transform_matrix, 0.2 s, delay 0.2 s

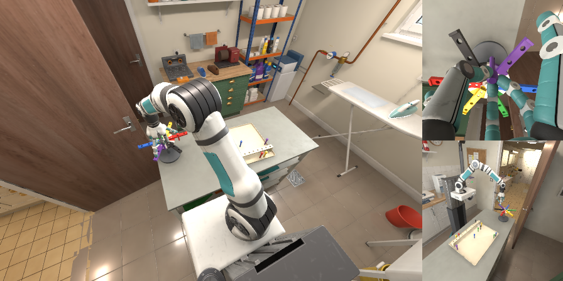R 600 224 281, 0 -1 -100, 74 67 0, 11, tips 0 -13 145, 89 -29 145, 8 11 145, -9 12 145, -100 -33 140. Base. Camera 13 159 933, 58 -25 -78, -39 -92 0
matrix: -0.672 0.741 0.004 0.600 0.741 0.672 -0.007 0.224 -0.008 -0.002 -1.000 0.281; gripper: 0.011; thumb: 0.000 -0.013 0.145; index: 0.089 -0.029 0.145; middle: 0.008 0.011 0.145; ring: -0.009 0.012 0.145; little: -0.100 -0.033 0.140
base: 0.000 0.000 0.000

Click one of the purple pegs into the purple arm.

matrix: -0.641 0.768 0.000 0.580 0.768 0.641 -0.005 0.290 -0.004 -0.003 -1.000 0.280; gripper: 0.015; thumb: 0.000 0.017 0.121; index: 0.090 -0.029 0.145; middle: -0.009 -0.013 0.124; ring: 0.008 -0.012 0.124
